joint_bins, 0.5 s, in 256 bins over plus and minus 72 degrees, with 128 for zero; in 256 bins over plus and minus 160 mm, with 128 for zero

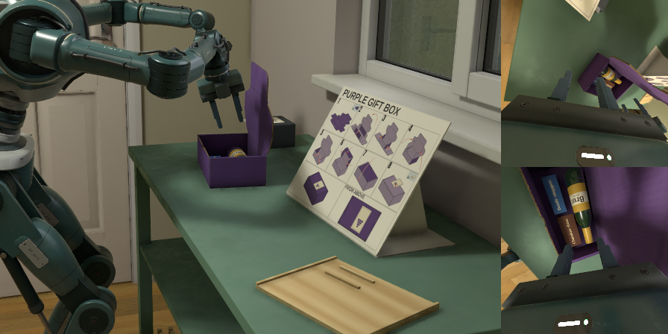R joints 78 28 -79 99 68 -84 -20, 507 -60 162, 28 12 -95, 96 -2 28, 45. L joints 94 58 -97 94 105 -66 58, 521 244 187, 17 -37 -91, 40 -82 41, 46. Torso joints 368. Base. Camera 205 -1876 581, 19 94 -28, 98 -19 2

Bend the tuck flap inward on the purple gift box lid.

125 160 144 126 164 133 93 97 122 126 136 112 153 127 134 113 128 128 128 128
